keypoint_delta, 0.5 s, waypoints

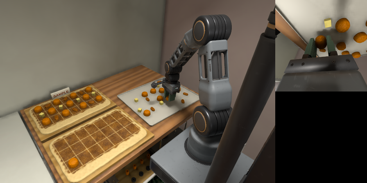R 188 607 853, 0 100 0, -44 0 90, 32. Base. Camera 670, 1 56 83, 100 -1 0

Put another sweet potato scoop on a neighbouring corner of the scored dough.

R415455447500501507500500497 B500500500
